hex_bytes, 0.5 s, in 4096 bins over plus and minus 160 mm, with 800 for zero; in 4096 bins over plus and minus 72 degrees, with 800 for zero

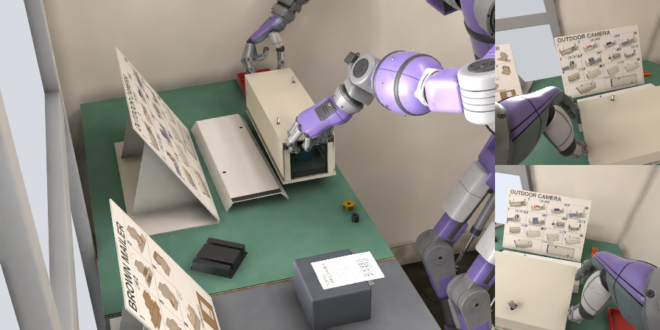R -5 862 1826, 8 91 -41, -99 5 -9, 52, tips 11 14 125, 23 80 126, 7 81 126, -10 40 66. L 80 862 1458, -11 91 40, 93 -4 35, 51, tips 12 -14 124, 22 -80 125, 7 -80 126, -10 -41 66. Base. Camera 959, -3 53 85, 100 6 0

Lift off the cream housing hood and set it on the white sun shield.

94E7E253F80080080073E8317FC7F680C8057FF80080080080080080094681B53E80080080074882880180280D8037FF800800800800800800800800800
